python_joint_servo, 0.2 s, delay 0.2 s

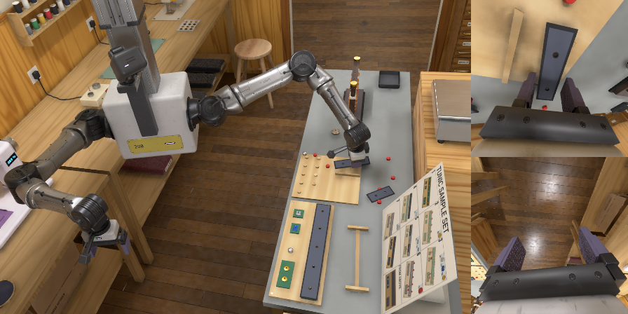R joints 98 21 -87 83 97 -97 62, 576 -71 237, 0 0 -100, 0 -100 0, 94. L joints 49 116 -93 89 98 -63 -117, 86 771 42, -27 7 -96, -96 -2 27, 45. Torso joints 236. Base. Camera 1348 426 1243, -74 -8 -66, 1 99 -12
right.servo_j([1.716, 0.372, -1.522, 1.442, 1.693, -1.688, 1.081])
right.gripper.move(0.094)
left.servo_j([0.853, 2.026, -1.622, 1.559, 1.717, -1.092, -2.042])
left.gripper.move(0.045)
torso.move(0.236)
base.move(0.000, 0.000, 0.000)

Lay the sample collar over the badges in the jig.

left.servo_j([0.854, 2.009, -1.658, 1.548, 1.719, -1.058, -2.041])
left.gripper.move(0.032)
